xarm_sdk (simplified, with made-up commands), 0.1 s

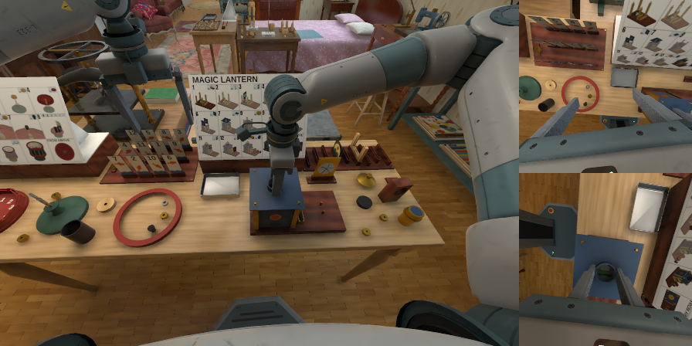R 458 -77 171, 0 1 -100, 100 -5 0, 48. L 583 219 309, 0 0 -100, 18 -98 0, 128. Base. Camera 133 -5 607, 65 -5 -76, -8 -100 0
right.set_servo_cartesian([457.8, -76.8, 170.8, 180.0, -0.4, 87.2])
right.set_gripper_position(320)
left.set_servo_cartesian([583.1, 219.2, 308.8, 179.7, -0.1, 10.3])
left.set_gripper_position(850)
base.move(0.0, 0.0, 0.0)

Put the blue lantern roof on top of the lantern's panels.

right.set_servo_cartesian([457.9, -76.9, 164.5, 179.9, -0.5, 87.2])
right.set_gripper_position(253)
left.set_servo_cartesian([583.2, 219.0, 308.7, 179.8, -0.1, 10.3])
base.move(0.1, 0.0, 0.0)
